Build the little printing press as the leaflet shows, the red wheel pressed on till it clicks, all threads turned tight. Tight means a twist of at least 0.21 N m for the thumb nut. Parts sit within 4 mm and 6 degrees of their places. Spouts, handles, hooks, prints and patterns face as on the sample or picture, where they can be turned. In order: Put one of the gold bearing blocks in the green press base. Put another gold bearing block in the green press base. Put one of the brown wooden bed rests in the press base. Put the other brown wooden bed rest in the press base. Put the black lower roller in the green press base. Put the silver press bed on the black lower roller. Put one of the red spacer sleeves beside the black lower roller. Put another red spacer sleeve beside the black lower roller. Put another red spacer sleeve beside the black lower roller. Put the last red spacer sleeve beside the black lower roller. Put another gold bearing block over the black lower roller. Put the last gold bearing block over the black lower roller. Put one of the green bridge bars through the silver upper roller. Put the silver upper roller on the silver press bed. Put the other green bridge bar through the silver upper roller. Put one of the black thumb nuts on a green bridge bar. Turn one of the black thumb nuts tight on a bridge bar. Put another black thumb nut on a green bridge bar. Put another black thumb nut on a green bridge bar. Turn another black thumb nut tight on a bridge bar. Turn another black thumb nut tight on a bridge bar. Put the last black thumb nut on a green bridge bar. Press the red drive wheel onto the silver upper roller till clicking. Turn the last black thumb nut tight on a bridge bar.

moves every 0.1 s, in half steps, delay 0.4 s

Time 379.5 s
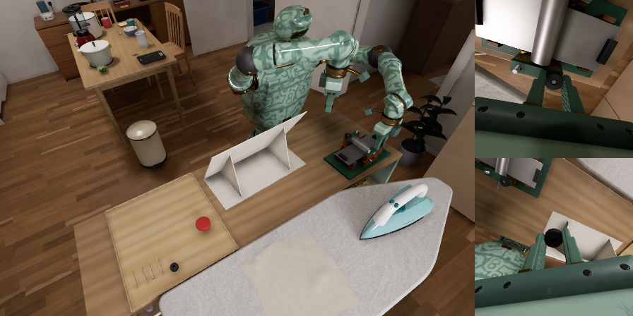C546 R576642446500600500466500406026e508604465 L638699449501600500582500557025e647636521

L500498500500390500500
L500498500500386500500
L500500502500388500500
L498498502500386500500
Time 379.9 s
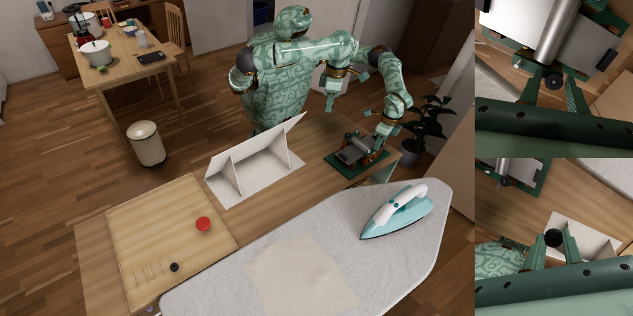C546 R576642446500600500466500406026e508604465 L638699449500600500566500575037e647637522

L498498502500386500500
L498498502500388500500
L500500500500388500500
L500500500500388500500
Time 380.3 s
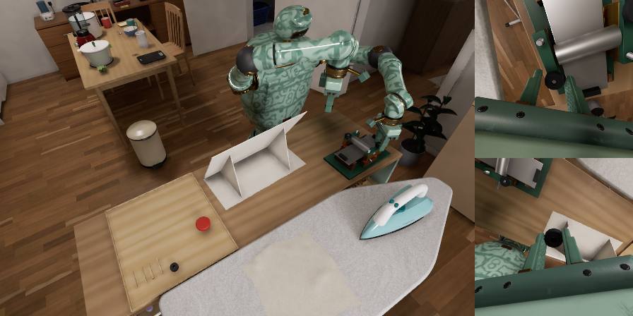C546 R576642446500600500466500406026e508604465 L638699449500600500491500600037e647637522

L500500502500386500500
L500498502500386500500
L500498502500386500500
L498498500500388500500
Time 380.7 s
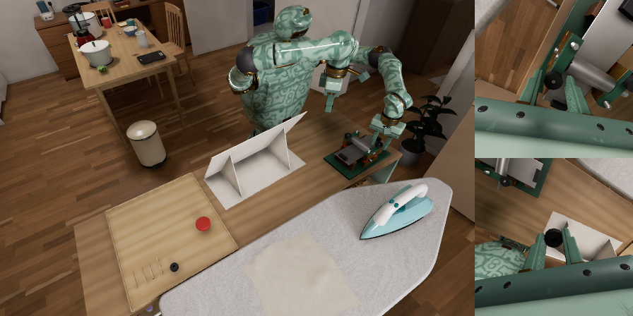C546 R576642446500600500466500406026e508604465 L638699449500600500415500552037e647638521

L498500500500386500500
L500500502500388500500
L500498502500388500500
L500496502500388500500
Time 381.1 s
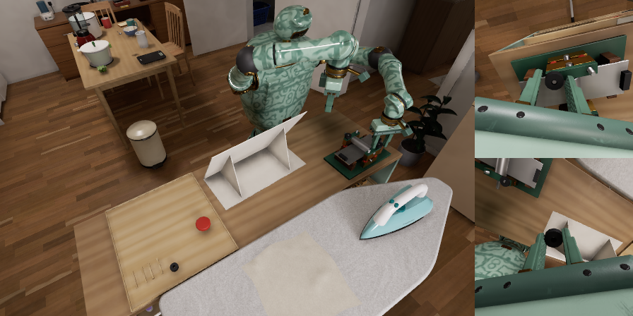C546 R576642446500600500466500406026e508604465 L638699449500600500402500482037e647638521

L498498500500386500500
L500500500500386500500
L500500502500388500500
L500498502500386500500
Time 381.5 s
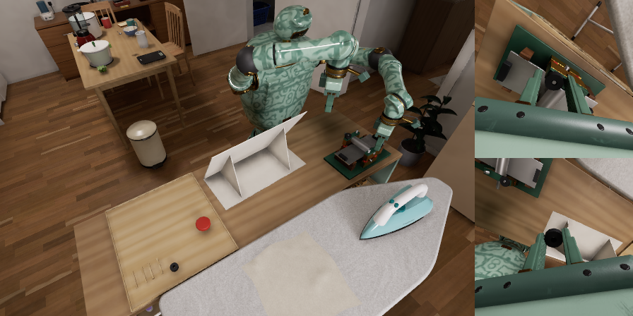C546 R576642446500600500466500406026e508604465 L638699449500600500447500415037e648639521

L498498502500388500500
L498500500500392502500e504514500
L500500500500416502500
L502500502500448500463
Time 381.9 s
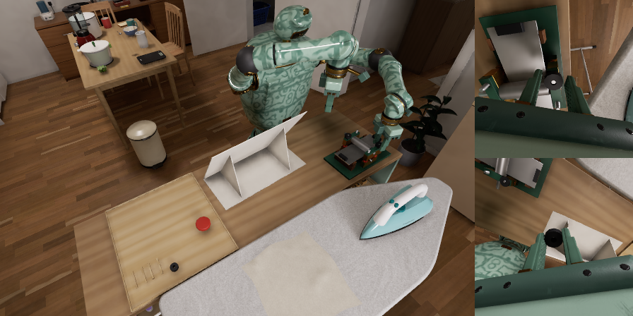C546 R576642446500600500466500406026e508604465 L638699449500600500527500404037e648640521

L500500502500486500500
L498500502500520500500
L500500502500562500500
L500500502500596500500
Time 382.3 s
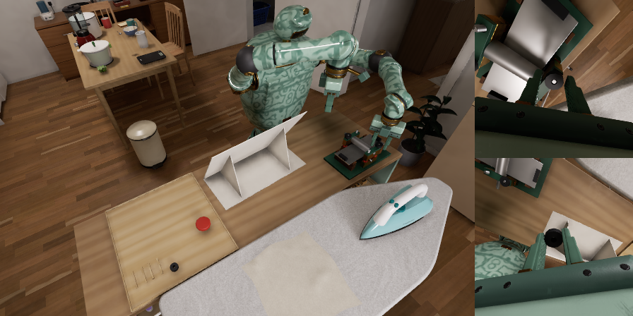C546 R576642446500600500466500406026e508604465 L638699449500600500585500448037e649642521

L500500502500610500500
L500498502500614500500
L500498502498614500500
L500498502498614500500
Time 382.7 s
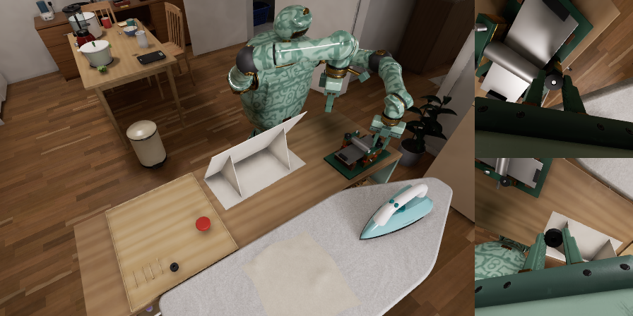C546 R576642446500600500466500406026e508604465 L638699449500600500578500438027e649642522

L500498502498612500500
L500498502498612500500
L500498502498614500500
L500498502498614500500
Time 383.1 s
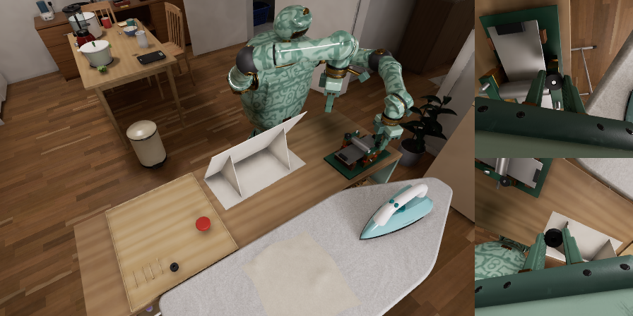C546 R576642446500600500466500406026e508604465 L638699449500600500508500400027e648640521

L500498502498614500500
L500498502498612500500
L500498502498612500500
L500498502500614500500
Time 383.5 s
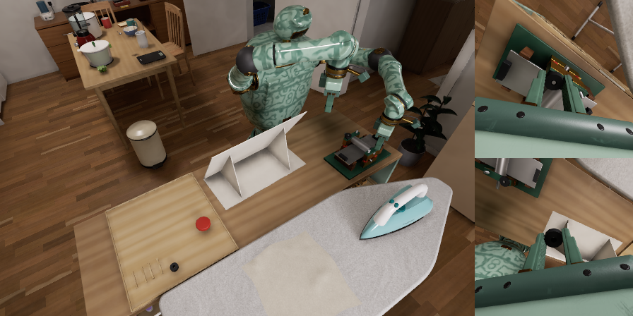C546 R576642446500600500466500406026e508604465 L638699449500600501432501427027e647639521

L500498502500614500500
L500498502500612500500
L500498502500614500500
L500498502500614500500
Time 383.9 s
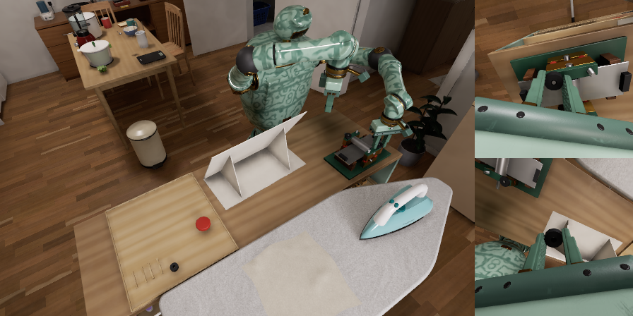C546 R576642446500600500466500406026e508604465 L638699449501600500400501501027e647638521

L500498502500612500500
L500498502500614500500
L500498502500614500500
L500498502500612500500
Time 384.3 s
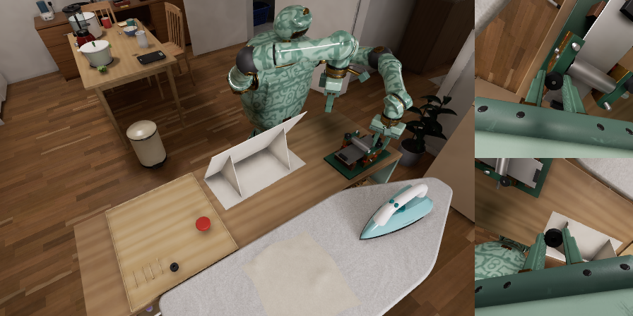C546 R576642446500600500466500406026e508604465 L638699449501600500434500575027e647638521

L500498502500614500500
L500498502500608500500
L500498502500582500500
L500498502500552500500
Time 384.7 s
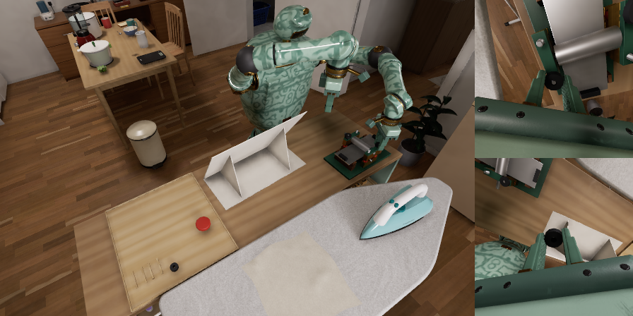C546 R576642446500600500466500406026e508604465 L638700449501600500521500598027e647637521

L500498502500526500500
hold
hold
L500498502500488500510
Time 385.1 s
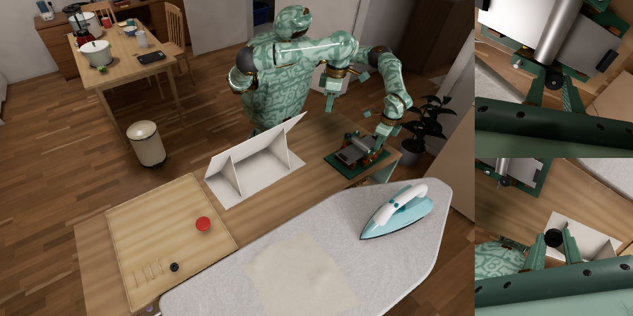C546 R576642446500600500466500406026e508604465 L638700449500600500578500563027e647637521

L500498502500470500500
L500498502500436500500
L500498500500406500500
L500498500500390500500
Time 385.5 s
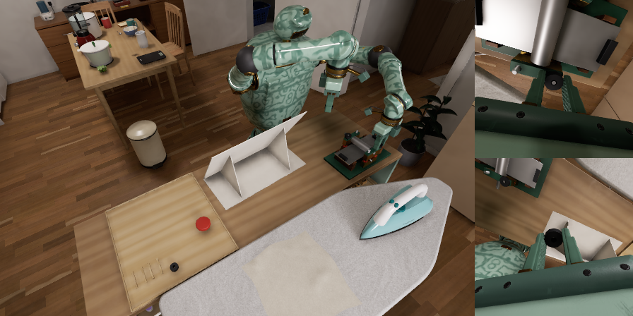C546 R576642446500600500466500406026e508604465 L638700449500600500582500557027e647637521

L498498502500388500500
L498498502500386500500
L500498502500386500500
L500500500500388500500
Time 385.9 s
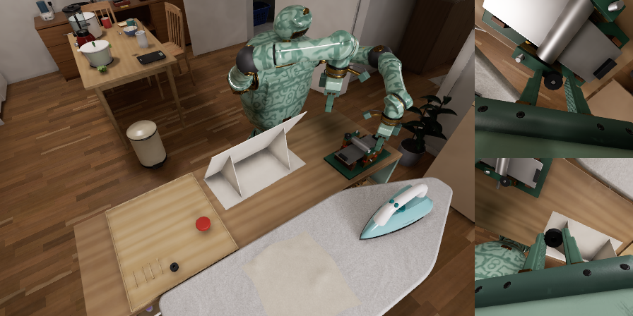C546 R576642446500600500466500406026e508604465 L638699449500600500551500586037e647637521

L500500500500388500500
L498498502500386500500
L498498502500386500500
L500500502500386500500
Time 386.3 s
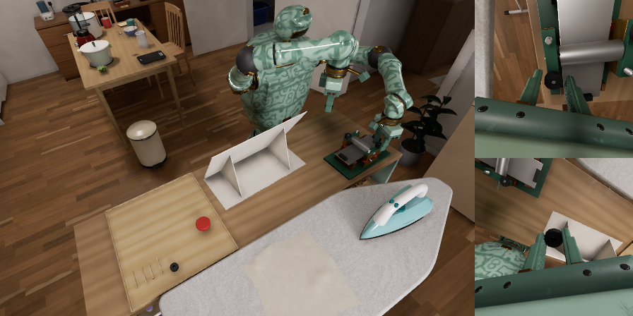C546 R576642446500600500466500406026e508604465 L638699450500600500471500596037e647637521

L500500500500388500500
L500498500500386500500
L498498502500386500500
L500498502500388500500
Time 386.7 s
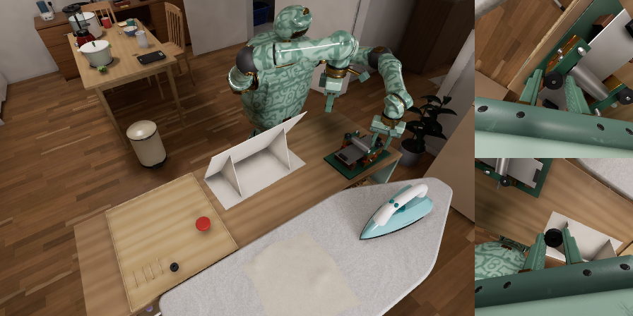C546 R576642446500600500466500406026e508604465 L638699449500600500410500543037e647638521

L500498502500388500500
L498498500500386500500
L498500500500386500500
L500500502502388500500
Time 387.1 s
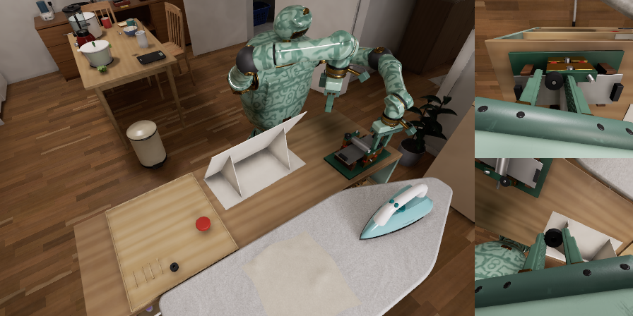C546 R576642446500600500466500406026e508604465 L638699449500600500408500462037e647639521

L500498502502388500500
L498498502500386500500
L498498500500386500500
L500500502500386500500
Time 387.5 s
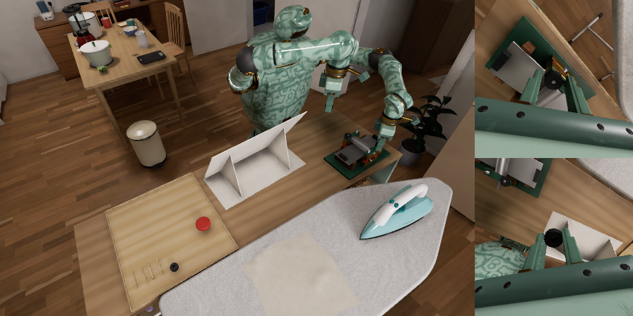C546 R576642446500600500466500406026e508604465 L638699449500600500466500406037e648639522

L500500502500390500500
L500500502500418500500
L500500500500448500463
L500500500500486500500
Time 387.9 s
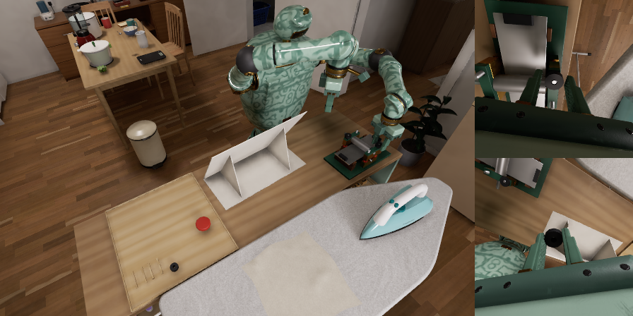C546 R576642446500600500466500406026e508604465 L638699449500600500546500411037e648640522

L500498502500520500500
L500498502500560500500
L500498502500590500500
L500498502500606500500
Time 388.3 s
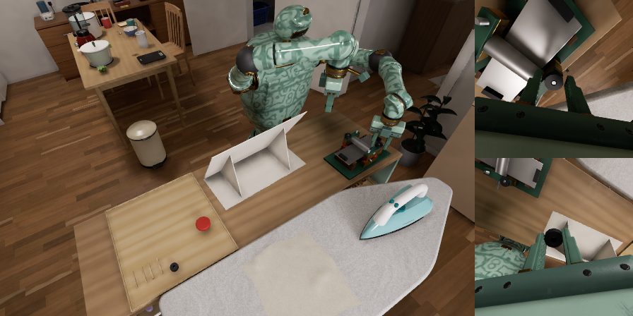C546 R576642446500600500466500406026e508604465 L638700449500600500589500454026e649641522

L500498502500608500500
L500498502500610500500
L500498502500608500500
L500498502500608500500
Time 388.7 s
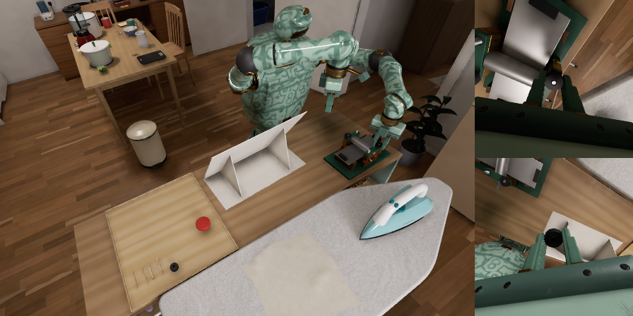C546 R576642446500600500466500406026e508604465 L638700449500600500566500424025e648641522

L500498502500608500500
L500498502500606500500
L500498502500608498500
L500498502498608498500
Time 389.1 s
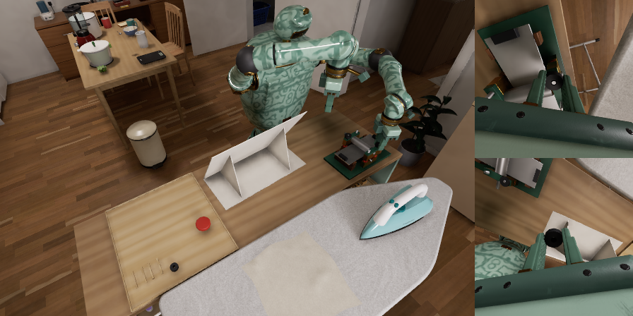C546 R576642446500600500466500406026e508604465 L638700449500600500482500402025e648640521

L500498502498608500500
L500498502500608500500
L500498502500608500500
L500498502500608500500
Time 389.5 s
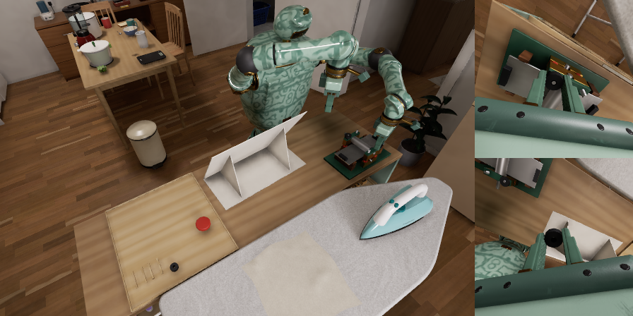C546 R576642446500600500466500406026e508604465 L638700449500600500418500443025e648639521

L500498502500608500500
L500498502500610500500
L500498502498604500500
L500498502498586500500
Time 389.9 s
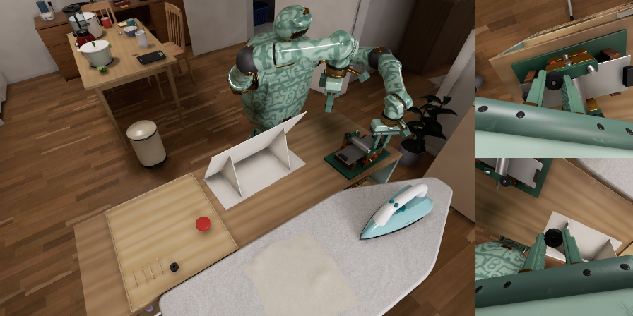C546 R576642446500600500466500406026e508604465 L638700449500600500400500510025e647638521

L500498502500566500500
L500498502500556500500
L500498502500554500500
L500498502500552500500
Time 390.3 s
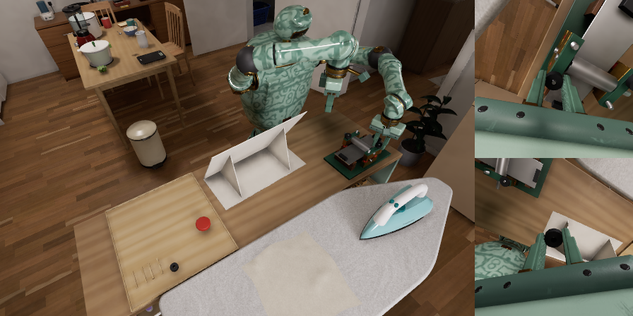C546 R576642446500600500466500406026e508604465 L638700449500600500436500577025e647637522

L500498502500552500500
L500498502500552500500
L500498502500552500500
L500498502498540500500
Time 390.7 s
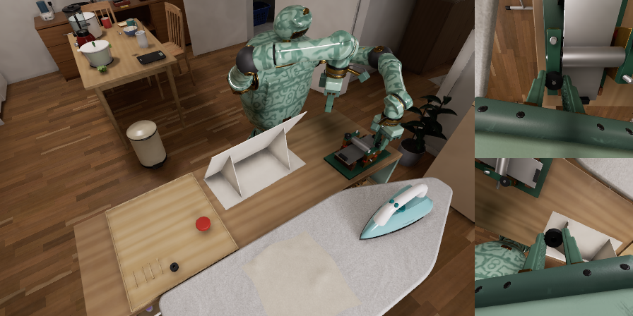C546 R576642446500600500466500406026e508604465 L638700449500600500480500598025e647637522

L500498502498526500500
L500498502500520500500
L500498502500518500500
L500498502500518500500
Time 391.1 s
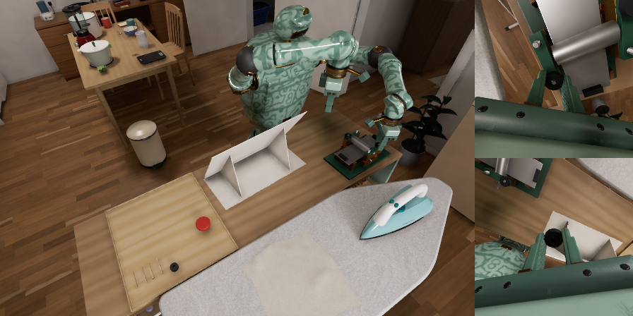C546 R576642446500600500466500406026e508604465 L638700449500600500513500599025e647637521

L500498502500520500500
L500498502498532500500
L500498502498544500500
L500498502500538500500
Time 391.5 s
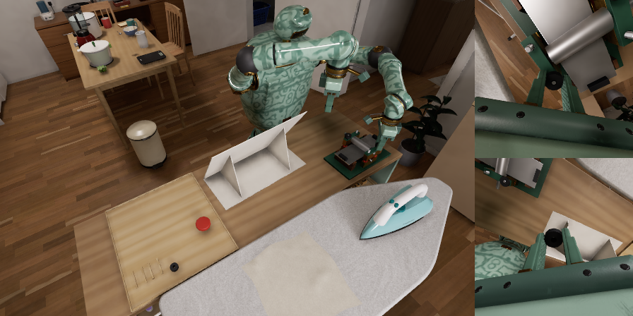C546 R576642446500600500466500406026e508604465 L638700449500600500529500596025e647637521

L500498502500528500500
L500498502500498500500
hold
hold
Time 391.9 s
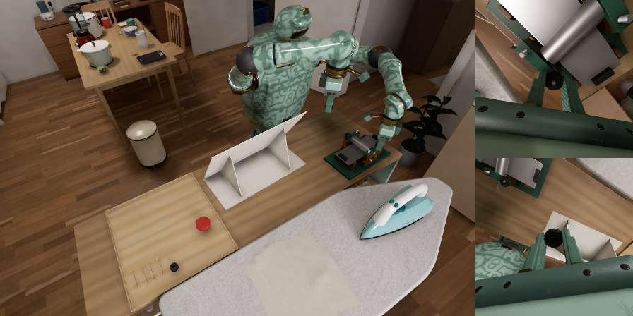C546 R576642446500600500466500406026e508604465 L638700449500600500549500587025e647637522

hold
hold
L500498502500504500500
L500498502500508500500
